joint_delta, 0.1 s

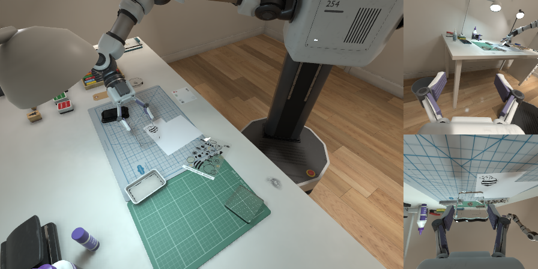R joints 138 74 71 1 -58 -111, 500 -604 65, 46 61 -64, -80 60 0, 69. L joints 100 36 62 72 -92 44, 636 367 90, 34 -94 -7, -93 -34 14, 96. Torso joints 554. Camera 935 -298 532, -66 -15 -73, -21 98 -1

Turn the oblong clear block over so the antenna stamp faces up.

R528502513379527582493
